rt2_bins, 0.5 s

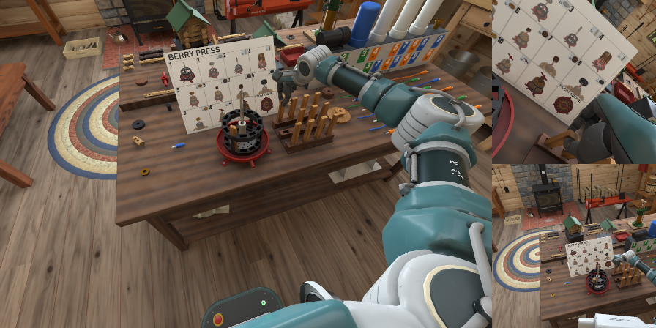R 697 -344 136, 0 0 -100, 100 5 0, 1, tips 15 33 124, 16 56 126, 7 43 67, -10 40 60, -21 39 55. Base. Camera 124 -26 630, 55 -17 -82, -29 -96 0

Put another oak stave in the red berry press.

0 127 133 195 128 127 98 255 128 128 128 128 128 128 128 128 126 128 128 127 128 129 126 128 128 128
